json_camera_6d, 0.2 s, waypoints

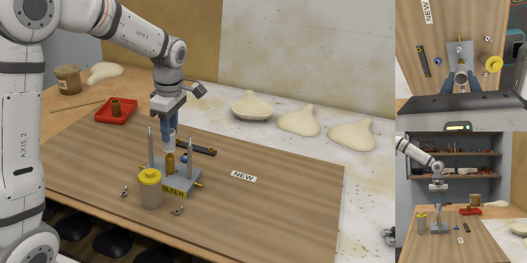R -74 5 896, -3 84 54, -40 48 -78, 32. Base. Camera 657, 3 -84 -54
{"arm": {"position": [-0.074, 0.005, 0.896], "rotation": [0.917, 0.236, -0.321, -0.397, 0.483, -0.780], "gripper": 0.032}, "base": [0.000, 0.000, 0.000]}

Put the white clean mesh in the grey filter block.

{"arm": {"position": [-0.075, 0.020, 0.906], "rotation": [0.917, 0.236, -0.322, -0.398, 0.484, -0.779], "gripper": 0.023}, "base": [0.000, 0.000, 0.000]}
